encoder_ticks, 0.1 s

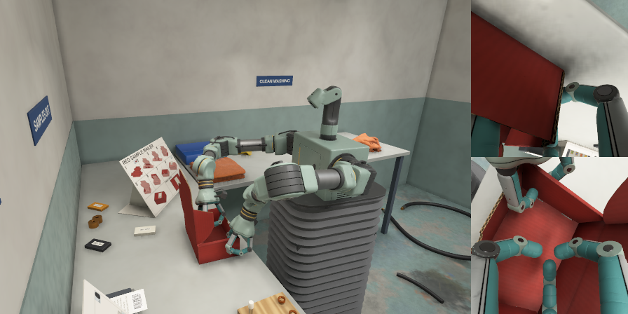R joints 84 26 -87 95 -105 74 -139, 518 15 82, 2 50 -87, 100 6 6, 17, tips 0 -19 131, 13 8 130, -14 8 130. L joints 106 22 -127 126 -144 79 -111, 460 109 21, 40 5 -92, -85 40 -35, 7, tips 0 11 128, 15 -7 131, -7 -1 126. Torso joints 295. Base. Camera 719 945 701, -29 -90 -33, -95 30 2
3007,2346,1058,3129,850,2885,468,17,0,-19,131,13,8,130,-14,8,130,3250,2293,601,3487,413,2943,785,7,0,11,128,15,-7,131,-7,-1,126,295,0,0,2048

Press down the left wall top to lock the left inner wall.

2986,2334,1102,3132,851,2856,595,16,0,-16,133,13,8,133,-13,8,133,3246,2290,597,3486,403,2946,791,0,0,2,122,-6,4,114,3,2,118,295,0,0,2048
